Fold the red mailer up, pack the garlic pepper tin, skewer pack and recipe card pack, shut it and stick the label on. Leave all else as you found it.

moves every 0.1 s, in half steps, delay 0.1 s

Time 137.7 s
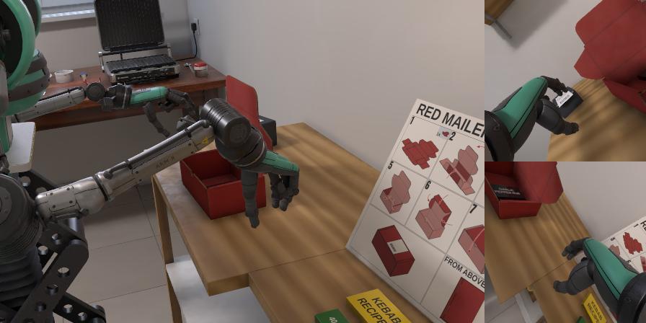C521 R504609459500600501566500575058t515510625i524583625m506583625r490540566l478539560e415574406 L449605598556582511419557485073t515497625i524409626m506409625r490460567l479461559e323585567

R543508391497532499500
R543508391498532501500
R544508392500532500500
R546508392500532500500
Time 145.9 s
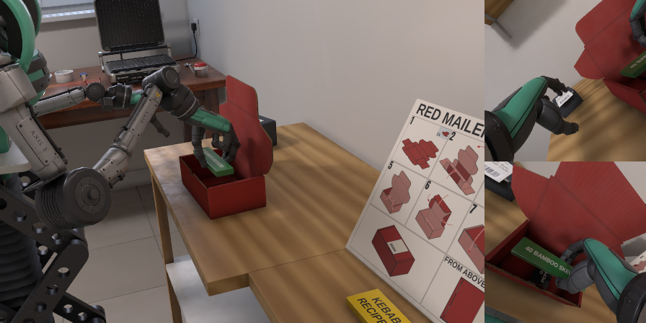C521 R476612539500600500593500536034t514518625i524568626m506568625r490543555l478542550e425591454 L449605598556582511419557485073t515497625i524409626m506409625r490460567l479461559e323585567

R514558506e508496489
R506558504i499490497e492504493
R500550500e490504494
R499536498
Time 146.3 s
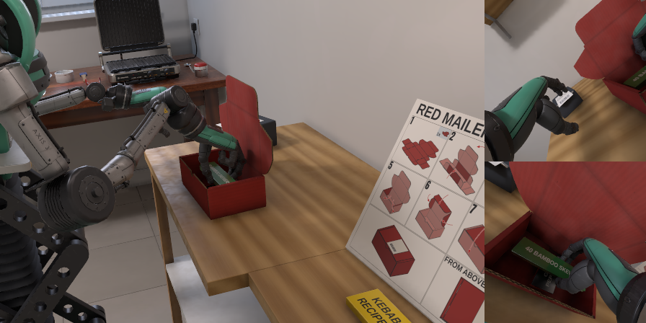C521 R478624540500600500593500536034t514518625i524567625m506568625r490543555l478542550e425591453 L449605598556582511419557485073t515497625i524409626m506409625r490460567l479461559e323585567

R499518498
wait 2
Rt501515497i499493498m500494498
R500498500t500505499i500497499m500498499
Rt500499500i500501500m500501500
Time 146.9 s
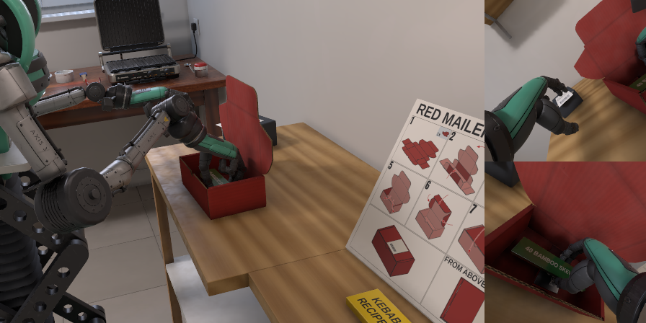C521 R478627540500600500593500536035t514518624i524568625m506568625r490543555l478542550e424591452 L449605598556582511419557485073t515497625i524409626m506409625r490460567l479461559e323585567

Rt500499500i500501500m500501500
R500496500t500499500i500502500m500502500
Rt500498500i500502500m500502500
Rt500495500i500507500m500507500r500499501l500499501
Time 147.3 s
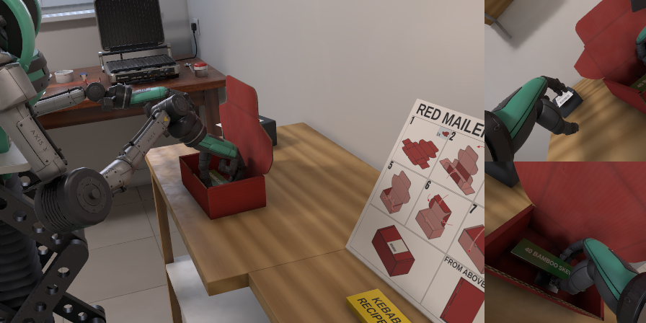C521 R478626540500600500593500536040t514515625i524570625m506570625r490543555l478542550e425591452 L449605598556582511419557485073t515497625i524409626m506409625r490460567l479461559e323585567

R500494500t501495500i500509500m500509500r500499502l501497503
R499464498t501499500m500507500r500498506l500499504
R498432492t501502500i500503500m500503500r500499504l501498504
R499416474t501497500i500506500m500506500r500499507l501499505
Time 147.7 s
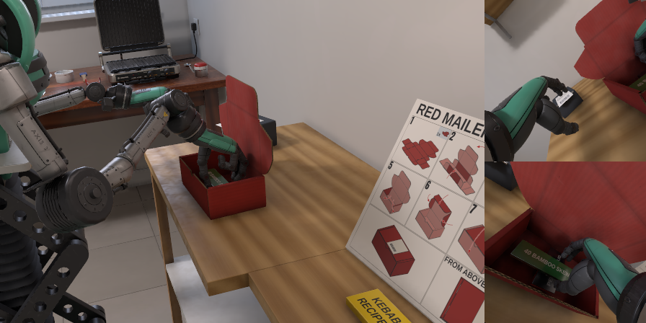C521 R478619540500600500593500536051t514512625i524578625m506579626r490541560l478540554e426590452 L449605598556582511419557485073t515497625i524409626m506409625r490460567l479461559e323585567

R503420450500502500500t501491500i500511500m500511500l501499504
R513444421t500489500i500513500m500513500r500499504l500500503
R524470398r500500502l500500502
R530484386498502501500e493482406
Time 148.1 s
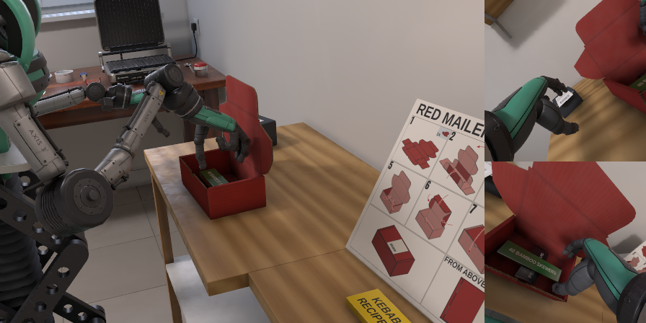C521 R481607525500600500594500535073t515503625i524591626m506591626r490540565l478539559e426589442 L449605598556582511419557485073t515497625i524409626m506409625r490460567l479461559e323585567

R530486386
R533488389500502500500
R539494391500502500500
R552498395
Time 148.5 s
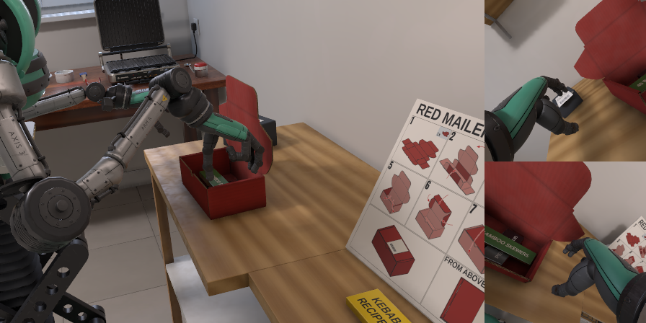C521 R488605502500600501594500534076t515501625i524592626m506592626r490540566l478539559e423583423 L449605598556582511419557485073t515497625i524409626m506409625r490460567l479461559e323585567

R561504400
R567508404498502501500
R569510403
R569510403499502498500
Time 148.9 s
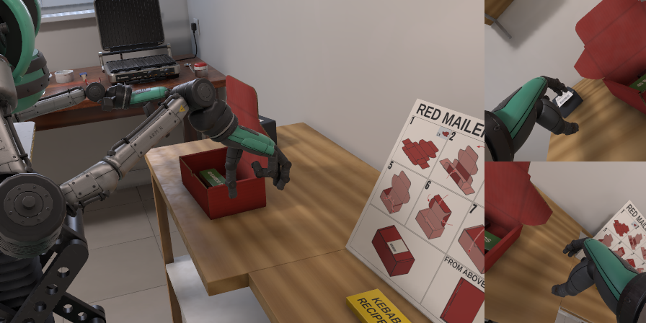C521 R501607482499600500594501533076t515501625i524592626m506592626r490540566l478539559e422577413 L449605598556582511419557485073t515497625i524409626m506409625r490460567l479461559e323585567

R567510404
R567508404
R567508404500502500500
R567508404
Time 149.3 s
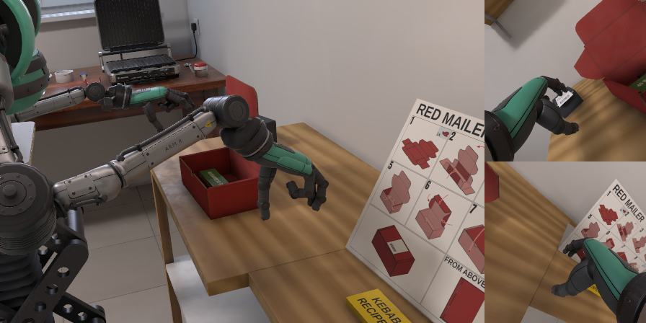C521 R515609462500600500595500533076t515501625i524592626m506592626r490540566l478539559e423571407 L449605598556582511419557485073t515497625i524409626m506409625r490460567l479461559e323585567

R567508404
R567508404499502498500
R567510404
R567510404499502498500
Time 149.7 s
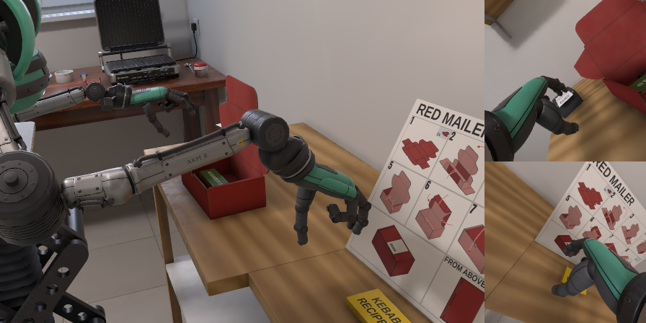C521 R529611442500600500595500532076t515501625i524592626m506592626r490540566l478539559e428567406 L449605598556582511419557485073t515497625i524409626m506409625r490460567l479461559e323585567

R564516407
R549544417500502500500
R532570433
R515558462
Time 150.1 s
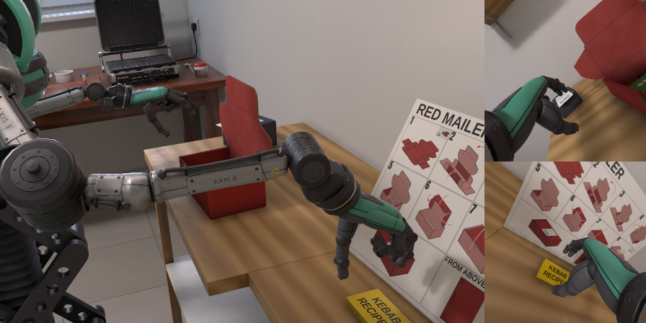C521 R540619424499600501595501531076t515501625i524592626m506592626r490540566l478539559e435566410 L449605598556582511419557485073t515497625i524409626m506409625r490460567l479461559e323585567

R505524487
hold
hold
hold
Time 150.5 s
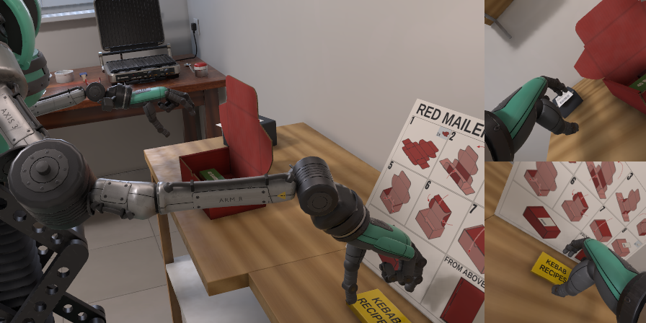C521 R541622423499600500595500531076t515501625i524592626m506592626r490540566l478539559e435566411 L449605598556582511419557485073t515497625i524409626m506409625r490460567l479461559e323585567

R502528499t500502500i500498500m500498500
R501556497500502500500t500504500
R499564498t500501500
R500548500t500504500i500498500m500497500
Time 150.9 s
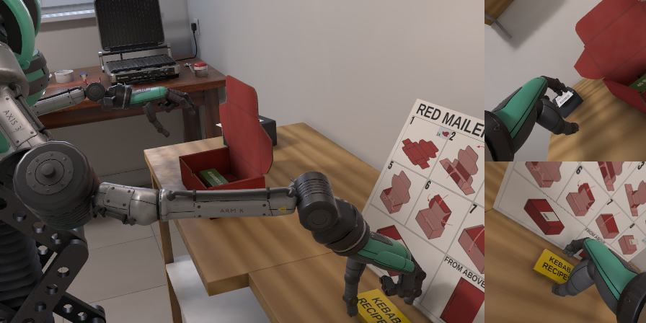C521 R541631422499600500595501530072t515504625i524590626m506591626r490540566l478539559e436569414 L449605598556582511419557485073t515497625i524409626m506409625r490460567l479461559e323585567

R500526500t500499500i500499500m500499500
hold
Ri500501500m500501500
Rm500501500
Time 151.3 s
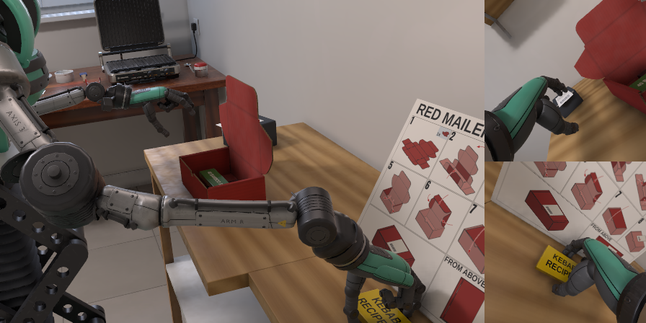C521 R541633422500600500595500530071t515503624i524590626m506589625r490540566l478539559e437569416 L449605598556582511419557485073t515497625i524409626m506409625r490460567l479461559e323585567

Rt501500500
R497504499m500502500
R497502499t501502500i500498500m500498500
Rt500505500i500496500m500495500
Ri500496500
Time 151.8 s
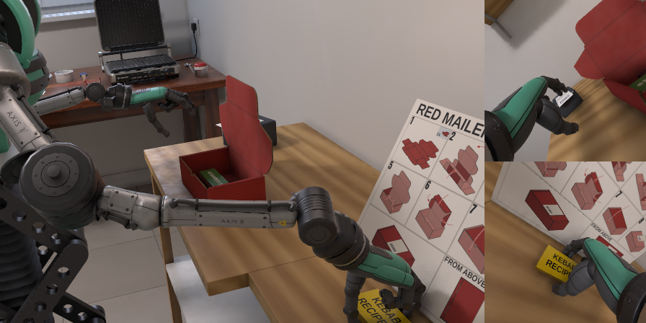C521 R541633422500600500595500530069t515504624i524588625m506588625r490540566l478539559e437569415 L449605598556582511419557485073t515497625i524409626m506409625r490460567l479461559e323585567

Ri500495500m500495500
R500502500t500505500i500495500m500495500
Rt500505500i500495500m500495500
Rt500505500i500495500m500495500
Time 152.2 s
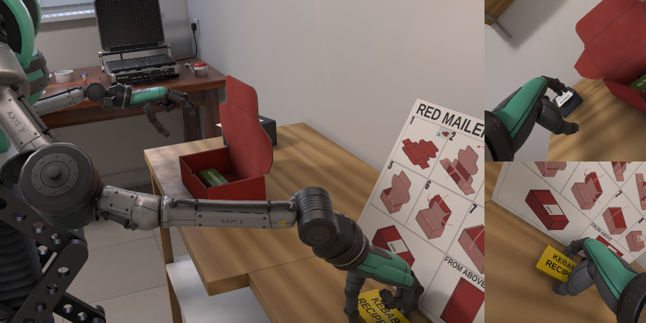C521 R541633422500600500595500530060t515507624i524582625m506582625r490540566l478539559e437569415 L449605598556582511419557485073t515497625i524409626m506409625r490460567l479461559e323585567

Rt500505500i500495500m500495500
Rt500505500i500495500m500495500
Rt500501500i500495500m500495500
Rt500505500i500499500m500499500
Rt501512499i499496499m500497499r500500498l501501498
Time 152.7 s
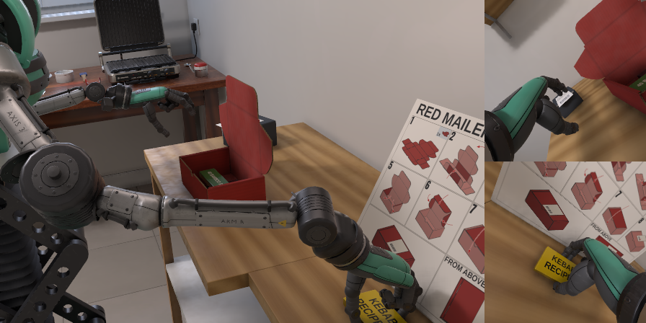C521 R541633422500600500595500530055t515508624i524578626m506578625r490540566l478539559e437569415 L449605598556582511419557485073t515497625i524409626m506409625r490460567l479461559e323585567

Rt501520499i499494499m500494499r500500497
Rt501520498i499492499m500493498l501501497
Rt501520498i499490499m500491498r500500497
Rr500500497l500500498
Rl500500498
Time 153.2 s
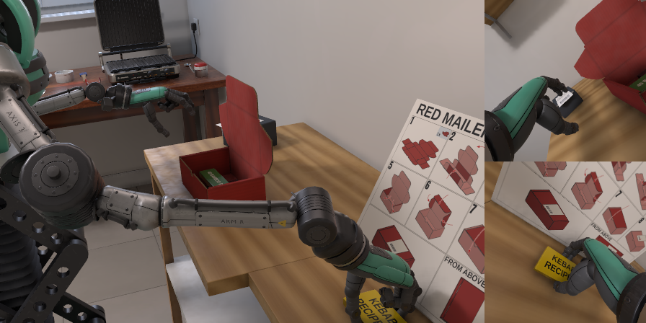C521 R541633422499600500595501530053t515510624i523578625m506578625r490541561l479540556e437569415 L449605598556582511419557485073t515497625i524409626m506409625r490460567l479461559e323585567

Rr500500497l500500498
hold
R500498500r500501497l500501498
R500478500
R499454503
R489434514499494498500r500501498l500501498
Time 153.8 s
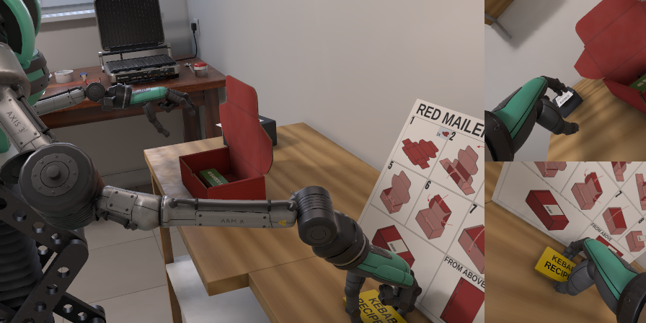C521 R541630422499600500595500530053t515510624i523578625m506578625r490541558l478541553e436568414 L450605598556582511419557485073t515497625i524409626m506409625r490460567l479461559e323585567

R474434530499488498500
R456448557500480500500
R441470580501474502500
R432482590501470502500
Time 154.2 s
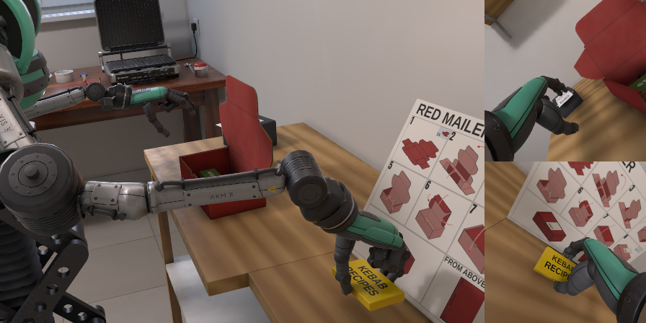C521 R534619430500600499592500540053t515510624i523578625m506578625r490542556l478542551e429567407 L449605598556582511419557485073t515497625i524409626m506409625r490460567l479461559e323585567

R430484594500468500500
R431482593500468500500
R430482594501468502500
R430482591501468502500
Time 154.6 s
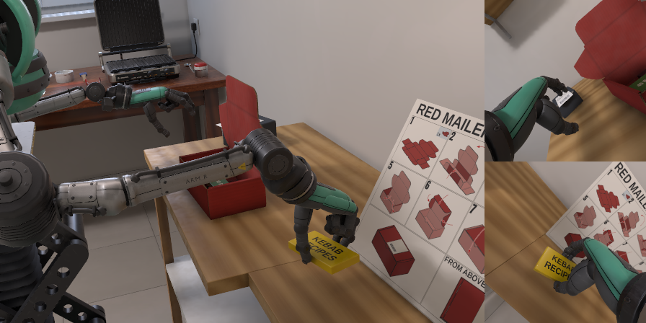C521 R520615449501600499581500559053t515510624i523578625m506578625r490542556l478542551e423567404 L449605598556582511419557485073t515497625i524409626m506409625r490460567l479461559e323585567

R431484593501468502500
R431484593501468502500
R430484591501468502500
R430484591502470499500
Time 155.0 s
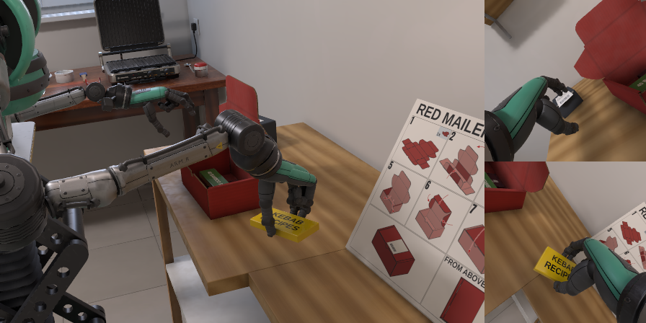C521 R506612468500600499566501575053t515510624i523578625m506578625r490542556l478542551e421568403 L449605598556582511419557485073t515497625i524409626m506409625r490460567l479461559e323585567

R434484589502470499500
R445486584501466502500
R459492577501462502500
R474496570500462500500
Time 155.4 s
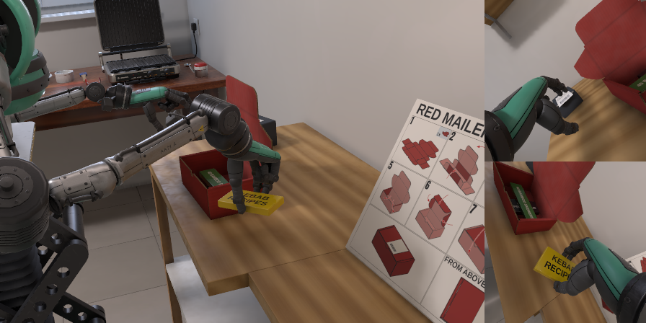C521 R493609486500600500547500589053t515510624i523578625m506578625r490542556l478542551e424570407 L449605598556582511419557485073t515497625i524409626m506409625r490460567l479461559e323585567

R478498566500462500500
R480498565501460502500
R478498566501460502500
R478498566500460500500
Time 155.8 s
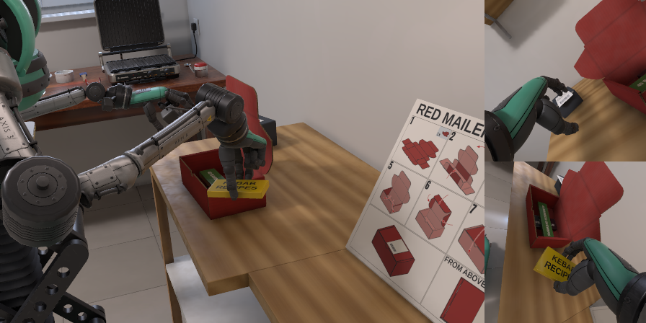C521 R488609499500600500520500598053t515510624i523578625m506578625r490542556l478542551e432573416 L449605598556582511419557485073t515497625i524409626m506409625r490460567l479461559e323585567

R478498566502462499500
R478498566502462499500
R478498566500460500500
R478498566500460500500
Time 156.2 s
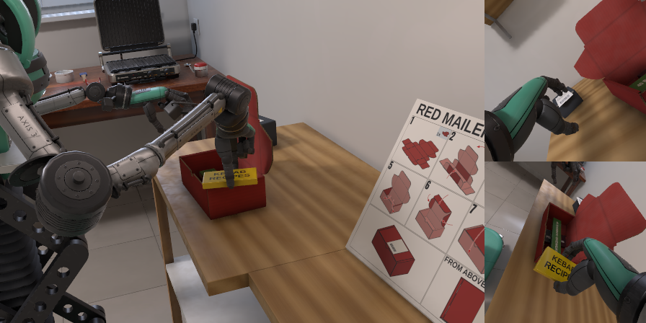C521 R484609513500600500492500600053t515510624i523578625m506578625r490542556l478542551e439575427 L449605598556582511419557485073t515497625i524409626m506409625r490460567l479461559e323585567

R479498568500462500500
R480500574500468500500
R480504583500476500500
R480510596500486500500
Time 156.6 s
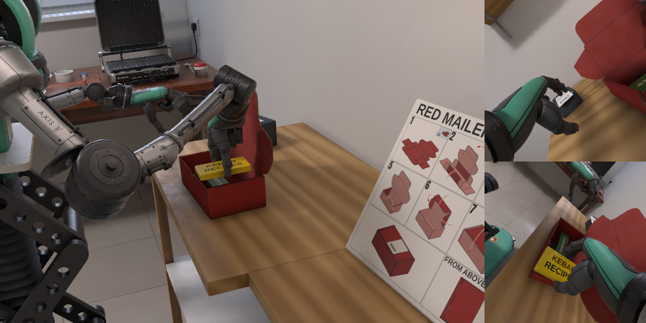C521 R479609528500600499467501594053t515510624i523578625m506578625r490542556l478542551e445576441 L449605598556582511419557485073t515497625i524409626m506409625r490460567l479461559e323585567

R483512599
R488508568
hold
R500500500
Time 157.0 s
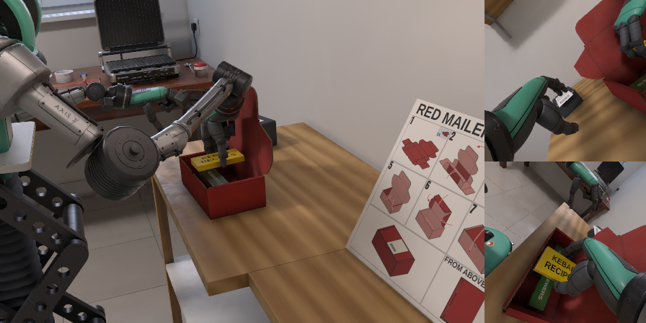C521 R476611544500600499463501593053t515510624i523578625m506578625r490542556l478542551e447576452 L449605599556582511419557484073t515497625i524409626m506409625r490460567l479461559e323585567

hold
hold
hold
R503530507
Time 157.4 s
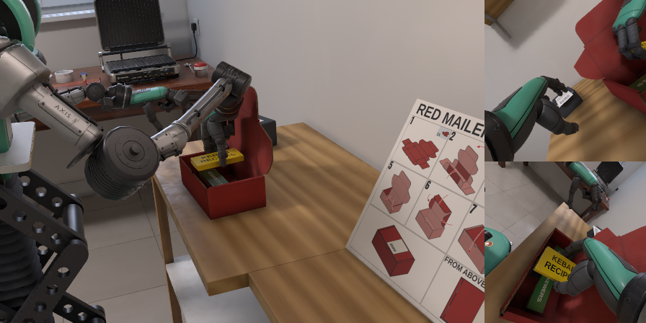C521 R476611544500600499463501593053t515510624i523578625m506578625r490542556l478542551e446576452 L449605598556582511419557485073t515497625i524409626m506409625r490460567l479461559e323585567

R507560514
R503566512501498502500
R503548505
R500526500
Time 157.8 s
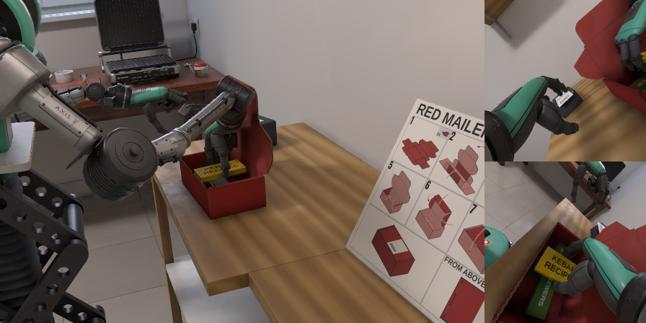C521 R477622546499600500463500593053t515510624i523578625m506578625r490542556l478542551e445578455 L449605598556582511419557485073t515497625i524409626m506409625r490460567l479461559e323585567

hold
hold
hold
Rt501515499i500493499m500493499r500501500 L505488493498500505500t500498500i500502500m500503500e508506503
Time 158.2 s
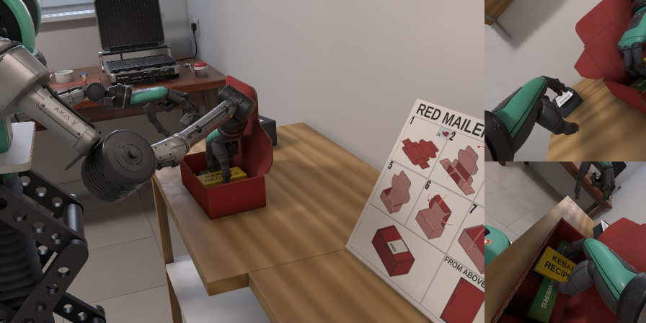C521 R477624546500600500463500593053t515510624i523578625m506578625r490542556l478542551e444578455 L449605598556582511419557485073t515497625i524409626m506409625r490460567l479461559e323585567

R500498500t500505500i500498500m500498500 L511476486498500510500t500492500i500508500m500508500e518512505
Rt500499500i500501500m500501500r500499500 L514470482497500512500t500489500i500511500m500512500e526516503
Rt500499500i500501500m500501500r500499500 L513470481497500512500t500489500i500511500m500512500e528514511
R500498500t500498500i500502500m500502500 L513470481498500514500t500490500i500512500m500512500e528512522
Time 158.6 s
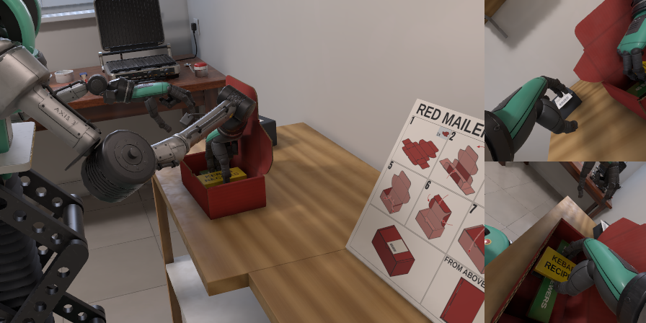C521 R477624546500600500463500593056t514508624i524579626m506579625r490542556l478542551e444578455 L451601596550586509416551483055t515489625i524418626m506419626r490460567l479461559e327587568

R500498500t500498500i500502500m500502500 L511472481498500514500t500490500i500512500m500512500e533514522
Rt500495500i500507500m500507500r500500501l500499501 L513472481497500512500t500491500i500511500m500507500e538518515
R500494500i500507500m500507500r500498503 L514472482497500512500t500491500i500506500m500506500e543518511
R499468498t501499500r500499506l501498505 L514468482499500512500t500498499m500503499r500500499e549518510
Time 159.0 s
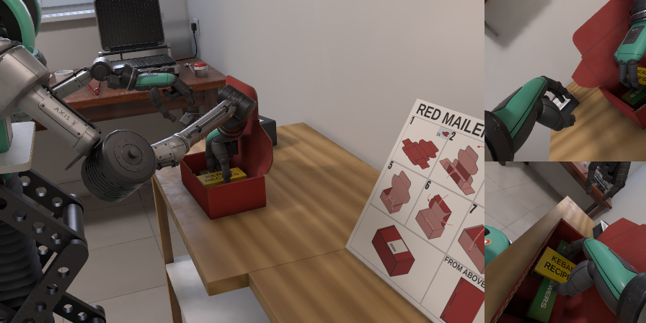C521 R477624546500600500463500593064t514505624i524584626m506584625r490542557l478541551e444578455 L454595592542590508411543482031t515477625i524432626m506431626r490460567l479461559e335591571

R499440494t501500500i500504500m500504500l501499504 L513468481499500512500t500493498i499505498m500506498r500500498l500500499e553516513
R498432477502506499500t500499500i500504500m500504500r500500503l501498504 L513472481497500512500t500498500i500501500m500501500r500500499l500500501e553514514
R498436459504512500500t500499500r500500502l500500504 L514470482497500512500t500495499i500503499m500502499l500500499
R501460446507520501500r500500502l500500504 L513470481498500514500t501491498i500504499m500503499r500499498l500499498
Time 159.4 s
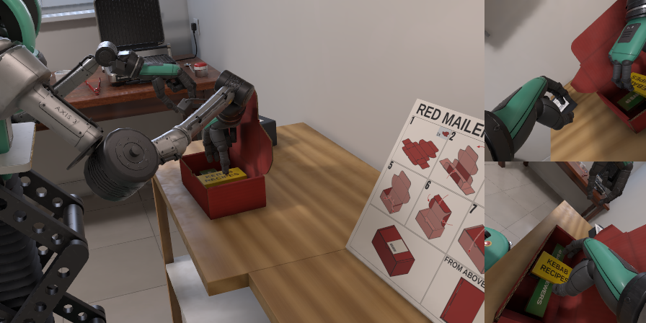C521 R477612543500600501465499594071t515503624i524590626m506590625r490540562l479539556e445577449 L456589588534594507408535481022t515472624i524435625m506435625r490460565l479461559e346594574

R507482441510528502500 L513472481498500514500t500501500i499500500m500500501r500500501l501500500
R513492438512534503500r500500502 L513472481497500512500t500497500i500501500m500501500r500500499l501500500
R513494438514534502500r500500502 L513472481497500512500t499505502i500496501m500497501r500500502l500500501
R511494439514534502500 L514470482497500512500r500500501l500500501
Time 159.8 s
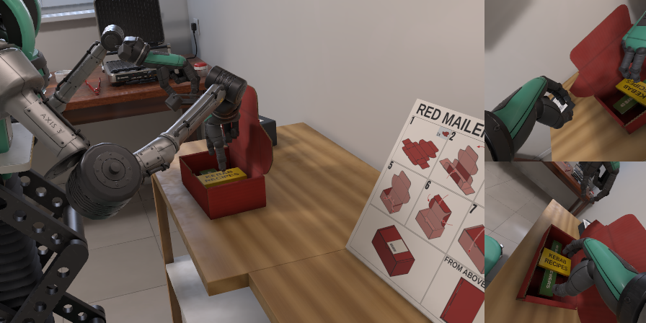C521 R479608531500600509485491598073t515503624i524590626m506591625r490540565l478539560e438579434 L459584584525597505405526481017t516469623i523437625m506437625r490460565l479461559e359595577

R509494440514534502500 L514470482497500512500
R510494438512532503500 L514472482497500512500
R511494439512532501500 L515472480497500512500e565486524
R510496446512534497500 L522470472e559482531
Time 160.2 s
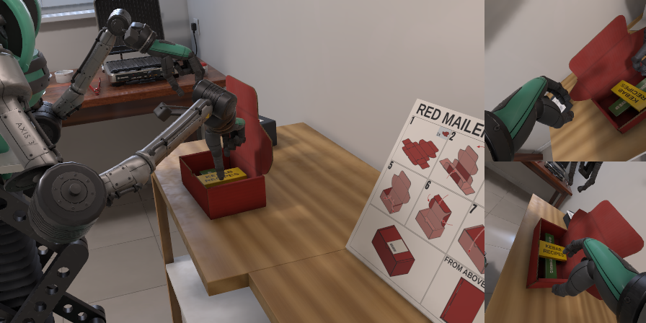C521 R481607519502598519509481598073t515503624i524590626m506591625r490540566l479539560e428579420 L461578580516599503403517480022t515472624i523434625m506434625r490460566l479461560e372593580

R511498455514534493500 L527468465e558484519
R511500457514534491500 L530468461502498499500
R511500457514534491500 L531468458501498497500e555482505
R511500457513534489500 L533468458501498497500e552476515
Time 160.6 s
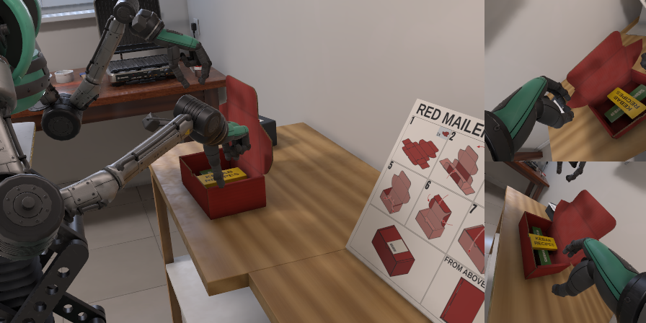C521 R483606510512596526531471591073t515503624i524590626m506591625r490540566l479539560e416578411 L467572573514599503403515479022t515472624i523434625m506434625r490460566l479461560e384590583

R511500459513534489500 L531468458501498497500e554476510
R511500459514534491500 L535470461501496497500e554474505
R511500457514534491500 L537474462498496496500e550474507
R512500456514534491500 L541478465498494496500e547474502
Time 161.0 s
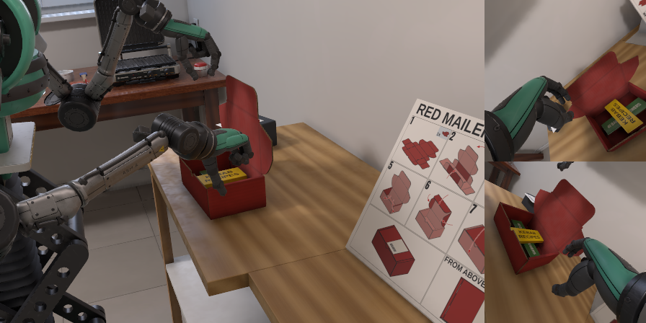C521 R486606501525592531549460577073t515503624i524590626m506591625r490540566l479539560e402579408 L474565565516599505404517477022t515472624i523434625m506434625r490460566l479461560e395584585

R511502457513534489500 L542484467501492497500e545472501
R511500459513534489500 L546488471501490497500e544468503
R511500459514534491500 L550492474500488496500e542466509
R511502459514534491500 L555498476500486496500e542462513
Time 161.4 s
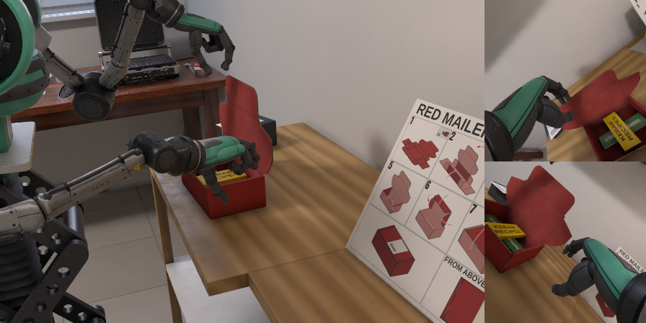C521 R490605493539586532563449559073t515503624i524590626m506591625r490540566l479539560e387583414 L483562558517598506406518471022t515472624i523434625m506434625r490460566l479461560e405578586

R510502462512532492500 L552500479500486496500e540460514
R506500475506522495500 L533498486e525472510
hold
hold
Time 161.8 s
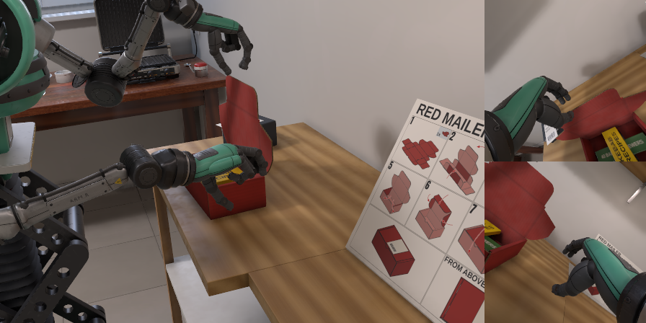C521 R492605486549582530570443542073t515503624i524590626m506591625r490540566l479539560e378586422 L492562555519598508409520464022t515472624i523434625m506434625r490460566l479461560e410572588

L498500501
L500504500t500496500i500502500m500502500
L501520502t500496499i500501500m500501500
R500500500 L501538502t501486496i499506498m500506498r500500498l500500498
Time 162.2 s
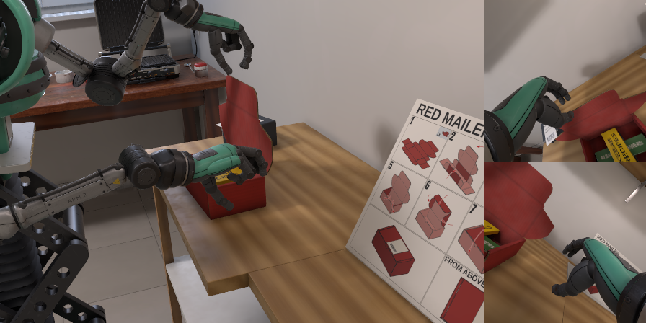C521 R492605486549582530570443543073t515503624i524590626m506591625r490540566l479539560e378587422 L492563555519598507409521464020t515470624i523435625m506435625r490460566l479461560e409573588

L501548502t500499500i500503500m500503500r500499500l501500500
L501546502t501491498i500504499m500504499r500500499l500500499
L501528502t502484494i499507498m500507497r500500497l500499498
Lt500503501i500499501m500499501r500500501l500500501
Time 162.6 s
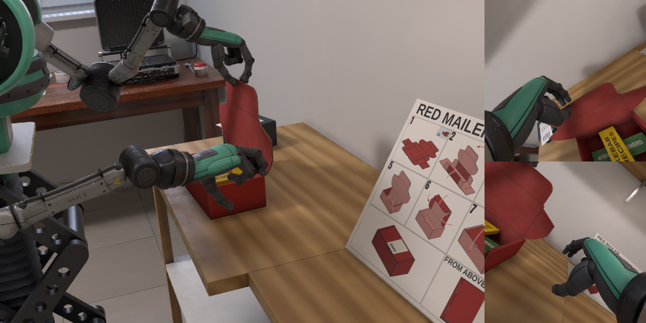C521 R492605486549582530570443543073t515503624i524590626m506591625r490540566l479539560e378586422 L492572555519598507409521464007t516462623i523439624m506440624r490460565l479461559e405576589

L499500498t499510503i501498502
Lt499506502i501497501m500498501r500500502
Lt501487495i499506497m500507497r500500498l500500499
Lt503472488i498513495m499514494r500500497l501500497
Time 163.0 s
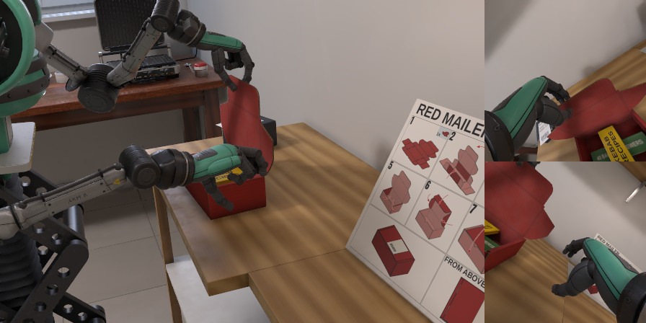C521 R492605486549582530570443543073t515503624i524590626m506591625r490540566l479539560e378586422 L492572555519598507409521465011t515465624i524439625m506439625r490460566l479461560e405576589

Lt500500502i500502501m500503501r500500501l501500500
Lt500504502i501497501m500499501r500500501l500500501
Lt501492497i500503499m500505498r500500499l500500499
Lt503477488i498510496m500510494r500500497
